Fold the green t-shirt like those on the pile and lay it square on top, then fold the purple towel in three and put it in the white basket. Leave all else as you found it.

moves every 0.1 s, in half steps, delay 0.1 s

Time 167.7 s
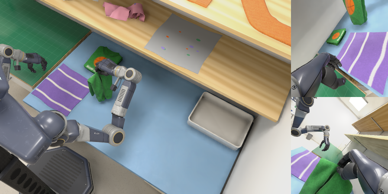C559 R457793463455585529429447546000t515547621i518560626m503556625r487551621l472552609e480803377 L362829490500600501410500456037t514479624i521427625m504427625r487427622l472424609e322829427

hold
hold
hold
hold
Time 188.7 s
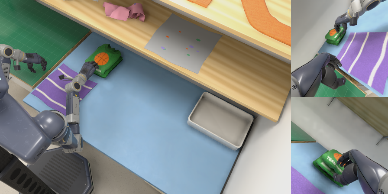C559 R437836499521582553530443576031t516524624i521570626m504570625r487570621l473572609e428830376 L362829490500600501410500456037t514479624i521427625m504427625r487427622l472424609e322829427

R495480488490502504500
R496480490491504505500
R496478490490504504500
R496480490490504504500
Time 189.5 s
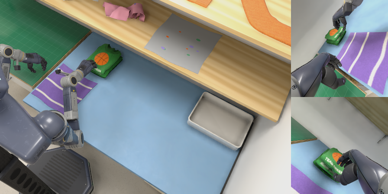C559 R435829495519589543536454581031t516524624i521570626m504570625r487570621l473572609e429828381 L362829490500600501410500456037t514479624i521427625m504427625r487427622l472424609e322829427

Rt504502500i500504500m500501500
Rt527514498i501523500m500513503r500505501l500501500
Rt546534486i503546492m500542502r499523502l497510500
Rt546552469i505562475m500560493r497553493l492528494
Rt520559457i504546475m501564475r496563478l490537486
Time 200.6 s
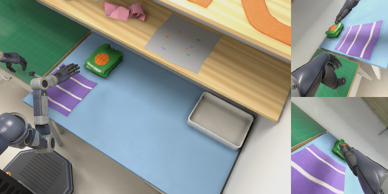C559 R405830474514597522551474582030t556604575i527644597m504653602r482645597l460623585e393829374 L333829489500600501408500461037t514479624i521427625m504427625r487427622l472424609e290829428

hold
hold
hold
hold
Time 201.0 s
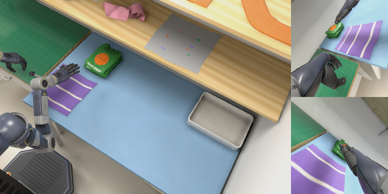C559 R404830474514597522550474582030t556604575i527644597m504653602r482645597l460623585e393829375 L333829489500600501408500461037t514479624i521427625m504427625r487427622l472424609e290829428

hold
Rt505497501i499497503m500500501
Rt520476515i498488513m500492509r501496504l500500501
Rt519447533i496478519m500479516r503486513l502497504
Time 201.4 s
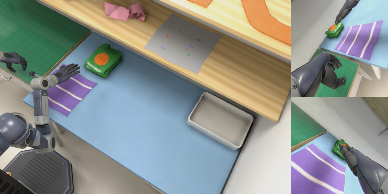C559 R404830474514597522551474582031t559602576i526642599m504653602r482645597l460623585e393829375 L333829489500600501408500461037t514479624i521427625m504427625r487427622l472424609e290829428

Rt492420545i496470521m499466518r504477518l506490511
Rt447411535i497479513m499465513r504471518l510485514
Rt443437517i498487506m500476507r502483509l508489510
Rt464465501m500488503r502485506
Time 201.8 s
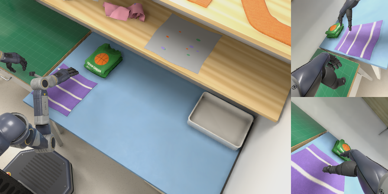C559 R404830474514597522551474582086t542510626i522609623m504614623r486617618l468611597e393829375 L333829489500600501408500461037t514479624i521427625m504427625r487427622l472424609e290829428

Rt488486497l502495503
Rt493497499i500498501m500497501r500493502l502497502
R506498500t495501500m500497500r500496500l501498501 L514500503500498500500
R514500503499498501500t497501500i500498500m500498500r500499500l500498501 L534500510499494499500
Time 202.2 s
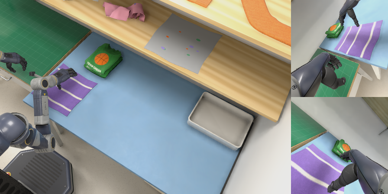C559 R404830474514597522551474582096t517489624i521604625m504606625r487606622l472602604e393829375 L333829489500600501408500461037t514479624i521427625m504427625r487427622l472424609e290829428

R524502505497496506500t499504501i500497501m500495500r500496500 L549502515499490499500
R527502508497496506500t500507502i500497501m500499500r500493500l500499501 L556502517500488497500t501500500l500501500
R529504508497496506500t500502500i500499500m500499500r500497500 L560502518500488497500
R529504508496496504500t500503500i500498500m500499500r500496500l500499500 L563504521500486497500t500499500m500501500r500501500
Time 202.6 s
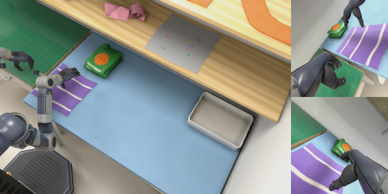C559 R409831476511597520549478584092t515495625i521601626m504602625r488600622l472598606e394828376 L344830493501600500411501454037t515479624i521427625m504427625r487427622l472425609e291828432

R532504509496496504500t500512502i500495501m500496500 L566506521499486496500t500496499i500501500m500500501
R531508510495496507500t500503500i500497500m500495500r500495500 L568508522499486496500t500499500i500500501
R531508510495496507500t500501499i500497499m500495500r500495500l500496502 L568508522500486497500i500501500
R531508510497496506500t500499498i500498499m500494500r500495500l500495503 L566510521500486497500i500501500m500501500
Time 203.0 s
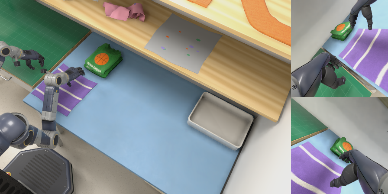C559 R416833478506599516547483587081t515501626i521596626m504598625r488596622l472597606e396827380 L359832498503600498417502445035t515477624i521427626m504427626r487428622l472425609e293826439

R531510510497496506500i500496499m500495500r500495500l500494503 L564512520500486497500
R528512510496496504500t499504500i500494500m500494500r500495500l500497501 L561512520500486497500
R527512508496496504500t499506500m500495500r500495500l500496501 L559512520499488496500
R525512510497496506500i500494500m500495500r500495500l500495500 L554514518499488496500t500499500i500501500m500501499r500501500l501501500
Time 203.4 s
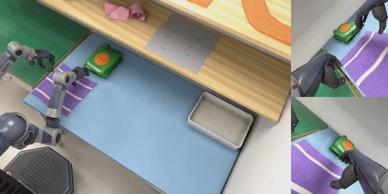C559 R422835481502599513545488589073t515502624i521590625m504591625r488589622l472590609e399826383 L373835504505600498423502436034t515478624i521428625m504428626r487428622l472425609e298824445

R524514508497498506500t500505500i500495500m500495500r500495500l500495500 L549516515500488497500
R520514507496498504500t500505500i500495500m500495500r500495500l500495500 L543516512501490499500
R514516506496498504500t500505500i500495500m500495500r500495500l500496500 L536514510501492499500
R512516508497498503500t500506500i500495500m500495500r500495500l500496500 L531516507501492499500
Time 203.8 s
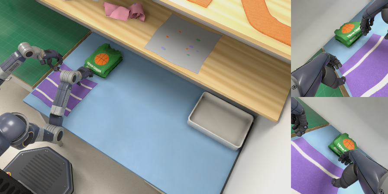C559 R427839483497600509543493590060t515509624i521584625m504585625r488583622l472583609e401824386 L384839507507600498428503430033t515477624i521429625m504429625r487429622l473426609e303821450

R510516508497498503500i500495500m500495500r500495500l500496500 L525516507500492497500
R508516506498498504500t500506500i500495500m500495500r500495500l500495500 L521518505499494499500
R507516505498498504500i500495500m500495500r500495500l500495500 L520518504499494501500
R506518503t500504500i501495500m500495500r500495500l500495500 L518518502
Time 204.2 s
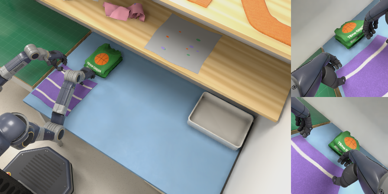C559 R429843485494600507542496591047t515516624i520578625m504578625r488577622l472577609e402823388 L390843509507600497432503427033t515477624i521429625m504429625r487429622l473426609e306820451

R504520504499500501500t500504500i501495500m500495500r500495500 L514520503500496500500
R503520503497500503500t500504500i500495500m500495500 L511520503497496500500
R503516503t500504500 L508518500
R503516500499500501500t501505499i500497499 L507518499497498500500e501496507
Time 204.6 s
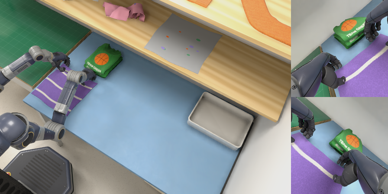C559 R430847486493600505542499591036t515520624i521571625m504572625r488571622l472574609e403822388 L393847510507600496434501425033t515477624i521429625m504429625r487429622l473426609e309819452

R501516499t500501500i500499500 L504516499
R500514500t500504500i500498500m500498500 L500512500
R500508500500498500500t500499501i500501501m500499500 L500510497
R499502499t500499500i500501500m500501500
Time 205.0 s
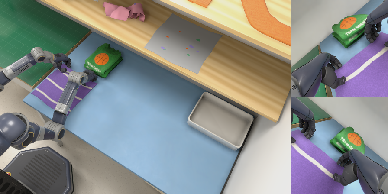C559 R430851486492600504542499591031t515524624i521569625m504570625r488571622l472574609e403823388 L394851510507600495435500424033t515477624i521429625m504429625r487429622l473426609e309819452

Rt500499500m500501500
L499498499
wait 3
R497498500 L499498499
hold
hold
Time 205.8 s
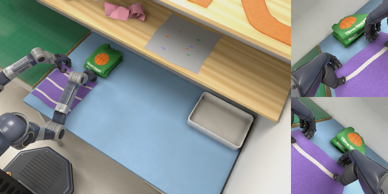C559 R430851487492600504541499591033t515523624i521570625m504571625r488571622l472574609e403822388 L394851510507600495435500424033t515477624i521429625m504429625r487429622l473426609e309819452

L499498499
R500500497 L499500499
R500502497 L499502499
R499504499 L500506497
R499506499 L500506497
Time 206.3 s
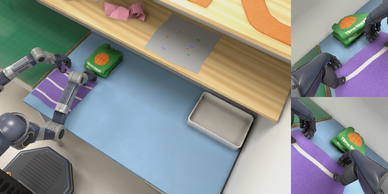C559 R430851487492600504541499591033t515523624i521570625m504571625r488571622l472574609e403823388 L394852510507600495435500424033t515477624i521429625m504429625r487429622l473426609e309819452

R499506499 L500506497
R499508499 L500508497m500500501
hold
hold
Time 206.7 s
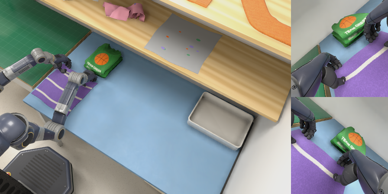C559 R430852487492600505541499591033t515523624i521570625m504570625r488571622l472574609e403823388 L394852510507600495435501424032t515477624i521429625m504430625r487429622l473426609e309820452

Lm500499501
L499508499
Li500499500
hold
Rm500501501
hold
Rt500502500m500500501r500498500l500498500 Lt501499500i500501500m500501501r500502500l500501500
R497506497t500506499i500498500m500499500r500495500l500494500 L499510496t501494499i500502500m500501500r500506500l500506500
R497506494t501515497i500493499m500497500 L497508494t501484497i500507499m500504499
R496506493t502526492i499487497m500493498 L496508493t502473492i500514497m500507498l500505500
R496506493t504532486i499482494m500490497r500497500l500497500 L495508494t503468486i499518494m500510497r500503500l500503500
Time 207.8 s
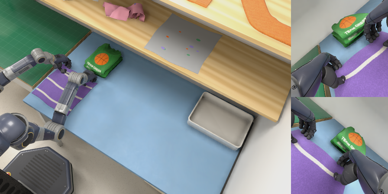C559 R430852487492600505541499591025t515529623i521568625m504569625r488567622l472569609e403823388 L394852510507600495435501424025t516472623i521432625m504432625r487433622l473431609e309820452

R496506493t503524489i500486495m500491498r500496500l500496500 L495506494t503476489i499515495m500509498r500504500l500504500
R496504493t502517492i500488496r500496500 L493506493t502484493r500504500l500504500
R496504493t502518492i500487496m500494499r500497500l501497500 L493506493t503483492i500513496m500506499r500504500l500504500
R496504493t502519491i499485496m500494499r500497500l500497500 L495508494t503482491i500515495m500507499r500504500l500504500
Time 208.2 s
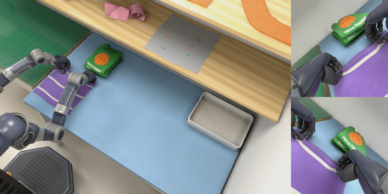C559 R430852486492600505541499591001t517545619i521561623m504561623r488563621l472564609e402823387 L393853509507600495435501424001t516455619i520439623m504439623r487438621l473436609e308820451

R498506491t502520490i499483495m500493498r500497500l500496500 L495508494t503480490i500517494m500508498
R498506491t502521489i499482494m500492498r500496500 L493510493t503479489r500503500l500503500
R498506491t503523488i499482493l500497500 L493510493i499518494m501508498
R498508491i499481493m501492498r500497500 L493510493t503478488r500502500l500502500
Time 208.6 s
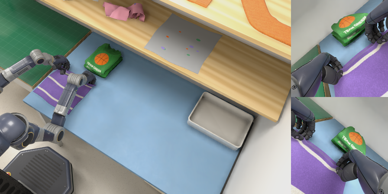C559 R429852485492600505541499591000t517545620i521561625m504559624r488559621l472560609e402824386 L393853509507600496435502424000t517455620i521439624m504441623r488442621l472440609e308821450

Rm501492497l500498500 Li499519493m500508497
Rt503524487i500480492m501491497r500498500 L493510495497498503500t503477488i500520492m500508497r500502500l500502500
R499506496l501498500 L494510497m500509497
Ri499480492r500498500 Lt503476487
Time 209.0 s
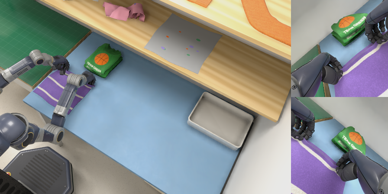C559 R429852484492600505541498591000t517545621i521561625m504558624r488556621l472558609e402824386 L392852508507600496435501424000t516455620i520439625m504442624r488444621l472442609e307821449

Lr500501500l500501500
Rt502525486
Ri498479492 Lr500501500
Li499521492
Rm500491496l500499500
Rt502526486r500499500
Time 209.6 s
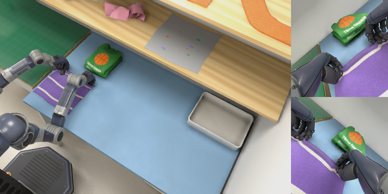C559 R429852484492600505541499591000t518545621i525560625m505558624r488555622l473556609e402824386 L392852508507600495435501424000t517455620i522439625m504442624r487445621l472444609e307821449

Lt502475487m501509497r500501500l500501500
R499506496m500490496
R497502494500500500500r500498500 L495506494500500500500r500501500
R498496491501500499500i494480491l500499500 L493500493501500499500t501474486i496521491m500510496r500501500l500501500
R495490488506502497500 L492492491504500496500i496522491
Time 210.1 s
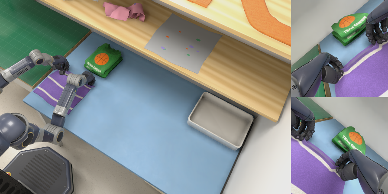C559 R429852484493600505541498591000t517546621i525559625m504558625r488554622l473555609e402824385 L392852508508600496435502424000t518455621i524439626m505442625r488446621l472445609e307822449

R494484487507502496500i497479491 L492486488506500495500r500501500
R494480487509500495500i501478491 L491482487507500493500i500523491r500501500
R494480487512500495500 L489480488509500492500l500501500
R492482485513500494500t505526486 L491480487510500491500t503474485r500501500
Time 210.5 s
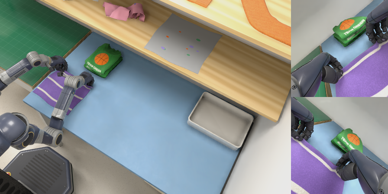C559 R428849482495599510541493591000t514546621i520560626m504558625r488553622l473555609e400826381 L391850506511599500435507424000t517455621i520439626m504443625r488447621l472445609e305824445

R491482484513500494500 L491482487510500491500m501510495
R491480484516500494500 L488482484512500489500t502473485
R491480481516500494500 L487480482513500488500
R488482478517500492500i504477491m501489495 L487482480515500487500i497523490
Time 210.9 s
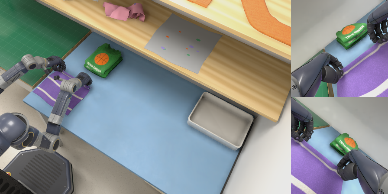C559 R426845479500598521541481589000t512546621i515561625m504558625r488553622l473555609e397829375 L389846503519598508436519425000t518455621i523439626m505443625r488448621l472446609e301827438

R488484478519500491500 L485484481516500488500
R488488478519500491500 L487486480516500488500i499524490
R488490478519500491500 L487490480515500487500
R487494477519500491500 L485496478515500487500
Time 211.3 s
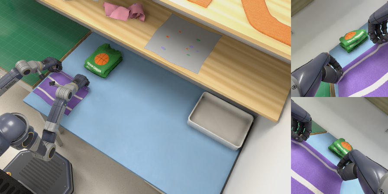C559 R424841475506594534539466586000t512546621i516561626m504558625r488553622l473555609e393831365 L387842499528594519439533428000t517454621i516440626m504443625r488448621l472446609e298830426

R486500475519500491500 L483500478518498487500
R486504475517500492500l500499500 L483502475518500487500
R486508475517500492500 L483504475515500487500
R486508475517500492500 L486508475513500488500
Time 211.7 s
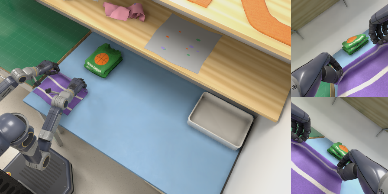C559 R421841471512588547536452580000t513546621i516561626m504558625r488553622l473554609e388832353 L384841495538587531443548433000t517454621i516440626m504443625r488448621l472446609e296831410

R486510475517500492500 L486510475513500488500
R487510477516500494500 L485510478513500488500
R487512480514500495500 L487510480512500489500
R489514483513500494500 L488514481510500491500
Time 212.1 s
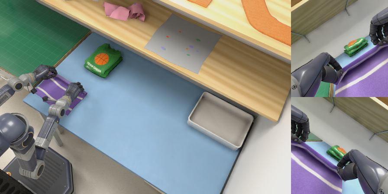C559 R418843466517580558533440573000t513547621i516561626m504558625r488553622l473554609e383830343 L381843490546580539448560439000t517454621i516440626m504443625r488448621l472446609e295830395

R491516484512500495500 L488516484509500492500
R489516485509500498500 L491518487507500493500
R491518487507500496500 L492518488506500495500
R493518490506500497500i503476490 L492520488504500496500
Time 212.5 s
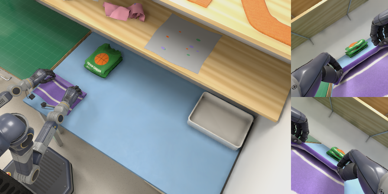C559 R416846463519574564531433568000t513547621i516561626m504558625r488553622l473554609e379829337 L379846487550574545452567443000t518454621i516440626m504443625r488448621l472446609e290828391

R495516491506500497500 L492516491506500497500
R496510493 L496510496
hold
hold
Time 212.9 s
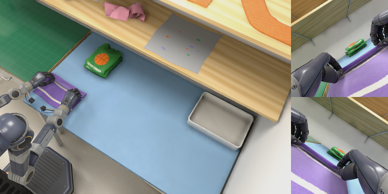C559 R415849462521571567529430565000t513547621i516561626m504558625r488553622l473554609e373828336 L378850485552571547453570446000t518454621i516440626m504443625r488448621l472446609e283828394

hold
hold
R501500501 L500498500
R503500506 L501498504
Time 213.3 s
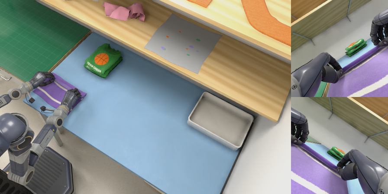C559 R415849461521571567529430565000t513547621i516561626m504558626r488553622l473554609e373828336 L378850486552571547453570446000t518454621i516440626m504443625r488448621l472446609e283828394

R504500507499500501500 L504500507497498500500
R504500507497500503500i503477491 L507500507t502475486m500510496
R505498506497500503500t505517492i503480493m501491496r499501500l500502500 L505498506497500503500t501482491i504519493m500508497r500498500l500498500
R507498505496502501500t503500500i504490497m500498499r499506500l500507500 L504496504496500504500t499500499i504509497m500501499r500493500l500494500
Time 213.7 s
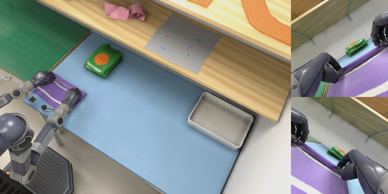C559 R416850463520572566530431566000t513547621i516561626m504558625r488553622l473554609e376828338 L379850487551572547454569444000t518454621i516440626m504443625r488448621l472446609e286828394

R503498503494502503500t502488504i503498499m500502500r500508500l500506500 L501496504496500504500t497512503i503501499m500496500r500491500l500493500
R500498500494500503500t501486503i502500499r500507500l500507500 L500496500496500504500t495514503i502499499m500495500l501494500
R500498500491500502500t501483503i501504500m500506500r500507500l500507500 L500496497494500505500t495516503i502495500m500492501r500494500l500493500e528498486
R501498499488500505500t500491501i501503500m500503500r500503500l500505500e524502503 L500496500490500507500t498509501m500496500
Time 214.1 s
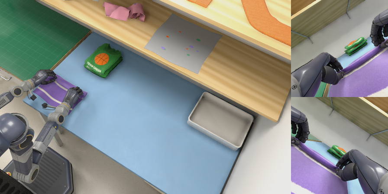C559 R417850464519575563532435569007t515537624i520559625m504560625r487560622l473560609e379829339 L379850488549575544451565442008t516463623i520441625m504440625r488440621l472439609e291828392

R501496499487500506500t500494500i500505500m500505500r500505500l500506500 L501494499487502509500t500506500i500495500m500495500r500495500l500494500
R499496499484500506500t499496500 L499496499487500512500r500496500l500495500
R499496499483500508500t499492500i500506500m500505500r500506500l500505500 L497496500487500512500t500504500i500496500m500495500r500495500l500495500
R499496499481500509500i500503500r500504500 L497496500485500513500t500504500i500496500r500496500l500496500
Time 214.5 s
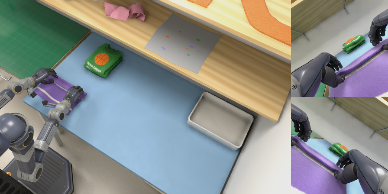C559 R417849464516582555535443575022t515529624i521565625m504565626r487566622l472568609e383830340 L379849488543582537447556437023t515473624i521434625m504434625r487434621l472432609e297828391

R499496499478500509500t500490500i500505500m500505500r500505500l500505500 L497494500484500515500t500505500i500495500m500496500r500495500l500495500
R499496496478500509500t500492500m500504500l500504500 L497496500481500515500t500504500i500496500m500496500r500496500
R499496496478500509500t500491500i500505500m500505500r500505500l500505500 L497496497481500515500t500504500i500496500m500496500r500495500l500496500
R499496496478500509500t500492500i500504500m500504500r500504500l500504500 L496496496482500516500t500504500i500496500m500496500r500496500l500496500
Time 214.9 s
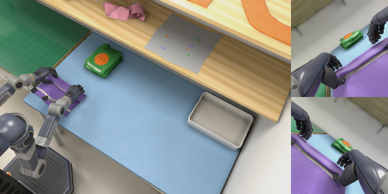C559 R417849463510591541538458583036t515520624i521571625m504571626r487571622l472573609e385831346 L379849488534590526442542430033t515478624i521429625m504429625r487428621l472426610e298830398

R499494496480498510500t500493500i500504500m500504500r500504500l500504500 L496496496484500515500t500504500m500497500r500497500l500496500
R499494496480500510500t500497500 L497496497484500515500i500498500r500498500
R499496496483500508500t500503500 L497496497485500513500
R497498497484500506500t500505501 L497496497488500511500
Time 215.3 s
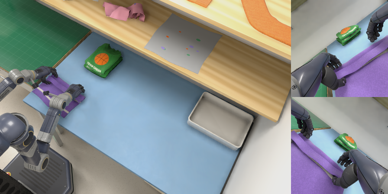C559 R416848462502596526540475588048t515512624i521575625m504576626r487576622l472578609e387831353 L378849487523596513438525426042t515482624i521425625m504425625r487424621l472422610e296831410

R499498496t500505500 L497498497493500507500
L497498497
R500498497500500500500t500501500
hold
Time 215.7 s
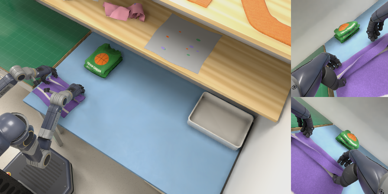C559 R416849461500598519541483590043t515518624i521576625m504576626r487576622l472578609e389831357 L377848486517598508437517424042t515482624i521425625m504425625r487424621l472422610e295831417

R500498500
hold
hold
hold
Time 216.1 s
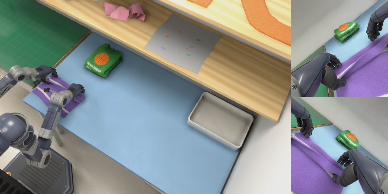C559 R416848461499598519541483590043t515518624i521576625m504576626r487576622l472578609e389831357 L377848486518598508437517424042t515482624i521425625m504425625r487424621l472422610e295831417

hold
R499496499494502503500 L499498499494502503500
R499494499488504505500 L497496500490504507500e491494549
R499492499485506508500 L497494500488504511500
R499492499484506509500 L496496498487504512500
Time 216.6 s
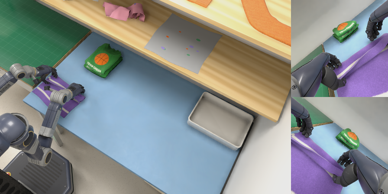C559 R416848461497599514543489589043t515518624i521576625m504576626r487576622l472578609e390831360 L376848486514599503435511425042t515482624i521425625m504425625r487424621l472422610e294831421

R499492499484506509500 L496496496485504513500
R497494497484506509500 L494494497485504513500
R496496496483504508500 L496496496487504512500
R496496496483502508500 L495498494487502512500
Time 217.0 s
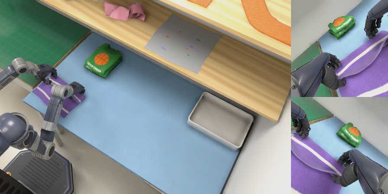C559 R415847460490600501548503588043t515518624i521576625m504576626r487576622l472578609e392830368 L375847485504600492432497426042t515482624i521425625m504425625r487424621l472422610e294828434

R495500494484500509500 L495500491487500512500
R493502493485500508500 L493500490488500511500
R493502490487500506500 L492500488490500509500
R492500488490500507500 L491500490491500508500
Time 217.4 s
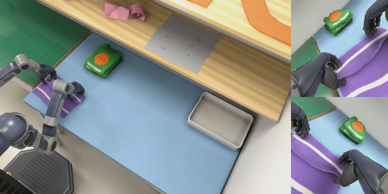C559 R414847459485598490548517586043t515518624i521576625m504576626r487576622l472578609e394829374 L374847483496598482433484428042t515482624i521425625m504425625r487424621l472422610e295826441

R491500487493500504500 L491500487494500505500
R488502484494500503500 L489498485496500504500
R485502481 L488498484496500504500
R485500481497500503500 L488500484497500503500
